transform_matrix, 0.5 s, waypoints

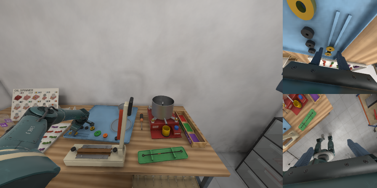R 370 -193 1387, 0 0 -100, 0 -100 0, 110. L 384 725 874, -18 50 -84, -94 -33 0, 44. Base. Head 25 25. Camera 113 39 1446, 82 38 -42, 42 -91 0
right matrix: 1.000 0.001 0.000 0.370 0.001 -1.000 0.000 -0.193 0.000 0.000 -1.000 1.387; gripper: 0.110
left matrix: 0.279 -0.943 -0.180 0.384 -0.797 -0.332 0.504 0.725 -0.535 0.002 -0.845 0.874; gripper: 0.044
base: 0.000 0.000 0.000
head: 0.435 0.438

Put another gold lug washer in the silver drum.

left matrix: 0.280 -0.944 -0.177 0.384 -0.797 -0.331 0.505 0.731 -0.535 0.000 -0.845 0.864; gripper: 0.000
head: 0.433 0.438
